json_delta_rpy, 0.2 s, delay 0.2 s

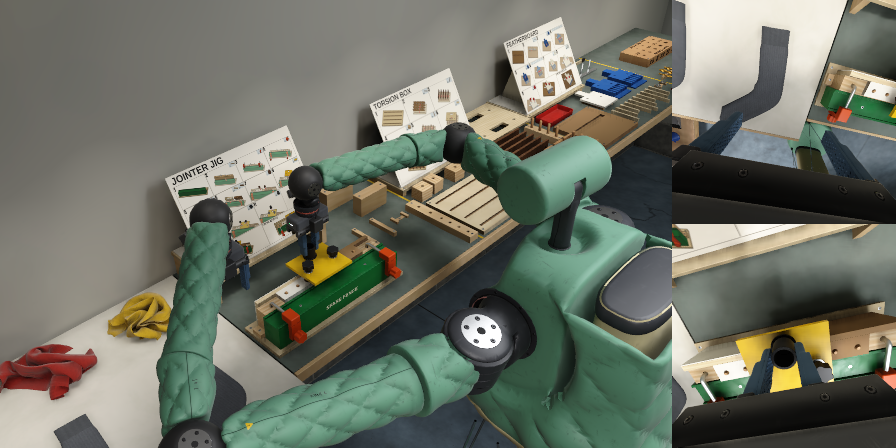R 715 94 152, 0 0 -100, 0 -100 0, 30. L 599 450 273, 0 0 -100, 0 -100 0, 110. Base. Camera -410 1044 1264, 60 -56 -58, -70 -72 -3

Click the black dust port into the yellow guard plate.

{"right": {"position": {"x": 0.3, "y": 0.0, "z": -4.6}, "grip": 0.15}}
